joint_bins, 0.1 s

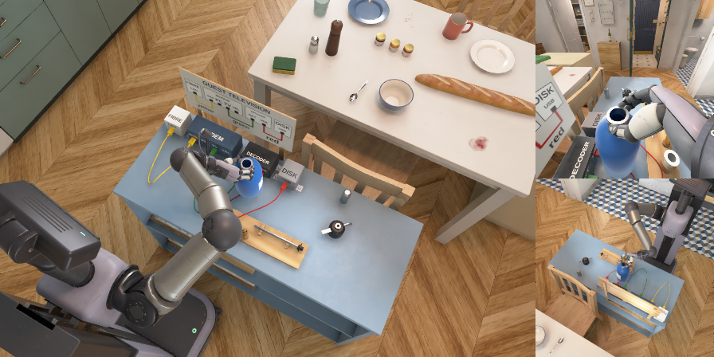R joints 132 27 49 109 74 100 12, 539 -176 237, 74 -20 -64, -27 -96 0, 30, tips 11 19 104, 19 61 105, 5 61 104, -9 36 47. Torso joints 725. Base. Camera 62 -481 1352, 38 18 -91, 46 -89 1

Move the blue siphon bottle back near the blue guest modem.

127 118 130 122 135 129 130 47 128 128 128 128 128 128 128 128 128 128 128 128 127 128 128 128
